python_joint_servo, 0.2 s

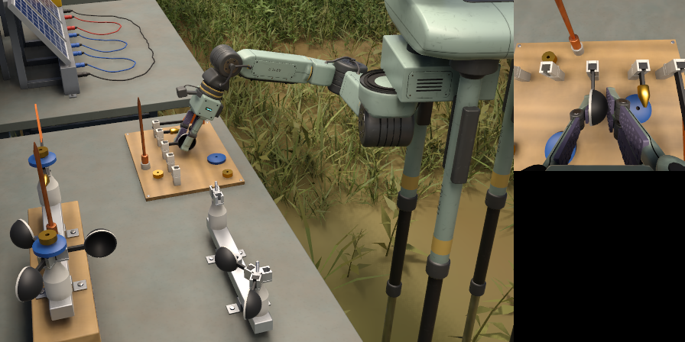R joints 92 83 -76 114 -94 76 8, 701 -230 34, 47 14 -87, 24 -97 -2, 22. Torso joints 600. Base. Camera 587 1330 859, -4 -86 -51, -100 5 -1
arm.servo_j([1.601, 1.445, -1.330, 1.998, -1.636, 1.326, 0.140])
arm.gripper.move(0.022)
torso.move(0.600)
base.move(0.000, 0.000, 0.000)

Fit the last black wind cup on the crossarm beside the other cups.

arm.servo_j([1.583, 1.477, -1.310, 1.980, -1.606, 1.356, 0.146])
arm.gripper.move(0.019)
